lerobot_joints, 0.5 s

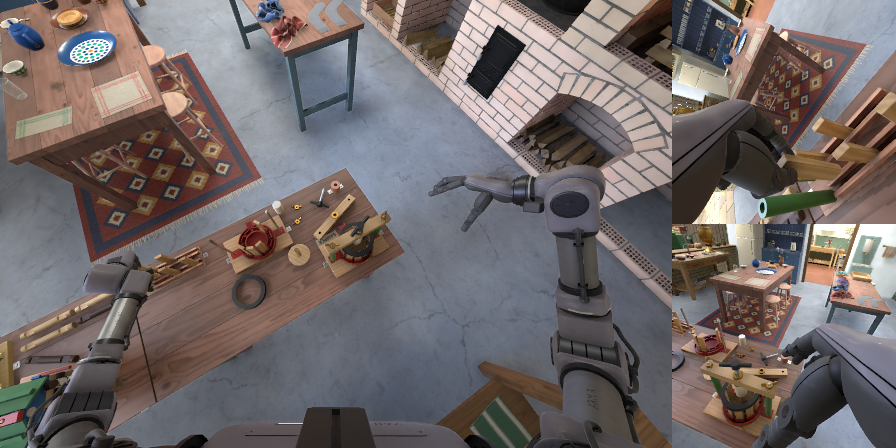R joints 16 47 116 84 -86 9, 461 -291 459, -26 42 -87, 86 52 0, 96, tips 15 -12 123, 26 105 124, 5 106 125, -16 106 122, -40 102 103. L joints -10 46 72 11 -44 29, 350 705 185, -22 31 -92, -88 -47 6, 6, tips 15 -37 124, 21 -58 125, 5 -57 125, -11 -40 60, -27 -38 54. Torso joints 694. Base. Head 0 69. Camera 216 0 981, 36 0 -93, 0 -100 0
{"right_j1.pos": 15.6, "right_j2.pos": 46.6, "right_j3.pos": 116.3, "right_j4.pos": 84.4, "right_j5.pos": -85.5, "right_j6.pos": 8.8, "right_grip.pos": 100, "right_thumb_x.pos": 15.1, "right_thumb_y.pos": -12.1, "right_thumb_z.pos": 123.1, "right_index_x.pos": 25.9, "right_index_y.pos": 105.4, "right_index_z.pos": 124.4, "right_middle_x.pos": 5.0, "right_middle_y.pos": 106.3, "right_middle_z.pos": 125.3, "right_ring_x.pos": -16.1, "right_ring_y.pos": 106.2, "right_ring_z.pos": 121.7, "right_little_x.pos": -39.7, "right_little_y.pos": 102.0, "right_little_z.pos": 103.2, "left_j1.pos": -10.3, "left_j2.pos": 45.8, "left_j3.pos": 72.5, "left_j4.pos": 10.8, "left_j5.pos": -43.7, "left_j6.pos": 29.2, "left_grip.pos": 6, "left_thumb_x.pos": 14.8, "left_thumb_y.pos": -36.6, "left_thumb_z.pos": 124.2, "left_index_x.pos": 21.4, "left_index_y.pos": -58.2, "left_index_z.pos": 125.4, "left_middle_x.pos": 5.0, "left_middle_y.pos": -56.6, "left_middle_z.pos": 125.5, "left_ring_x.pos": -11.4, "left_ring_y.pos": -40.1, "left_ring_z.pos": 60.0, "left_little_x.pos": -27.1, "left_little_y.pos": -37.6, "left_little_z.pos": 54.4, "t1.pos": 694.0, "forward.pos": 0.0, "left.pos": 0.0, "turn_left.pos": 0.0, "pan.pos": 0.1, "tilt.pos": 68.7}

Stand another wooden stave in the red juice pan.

{"right_j1.pos": 15.6, "right_j2.pos": 46.5, "right_j3.pos": 116.3, "right_j4.pos": 84.4, "right_j5.pos": -85.6, "right_j6.pos": 8.8, "right_grip.pos": 100, "right_thumb_x.pos": 15.0, "right_thumb_y.pos": -12.0, "right_thumb_z.pos": 123.1, "right_index_x.pos": 25.9, "right_index_y.pos": 105.4, "right_index_z.pos": 124.4, "right_middle_x.pos": 5.0, "right_middle_y.pos": 106.3, "right_middle_z.pos": 125.3, "right_ring_x.pos": -16.1, "right_ring_y.pos": 106.2, "right_ring_z.pos": 121.8, "right_little_x.pos": -39.7, "right_little_y.pos": 102.0, "right_little_z.pos": 103.2, "left_j1.pos": -0.8, "left_j2.pos": 43.7, "left_j3.pos": 84.8, "left_j4.pos": 18.9, "left_j5.pos": -66.5, "left_j6.pos": -3.8, "left_grip.pos": 0, "left_thumb_x.pos": 16.8, "left_thumb_y.pos": -56.4, "left_thumb_z.pos": 116.3, "left_index_x.pos": 20.4, "left_index_y.pos": -48.2, "left_index_z.pos": 121.4, "left_middle_x.pos": 5.0, "left_middle_y.pos": -45.8, "left_middle_z.pos": 120.4, "left_ring_x.pos": -11.4, "left_ring_y.pos": -41.1, "left_ring_z.pos": 57.0, "left_little_x.pos": -27.1, "left_little_y.pos": -38.6, "left_little_z.pos": 52.4, "t1.pos": 693.9, "forward.pos": 0.1, "left.pos": 0.1, "turn_left.pos": 0.0, "pan.pos": 0.1, "tilt.pos": 68.7}
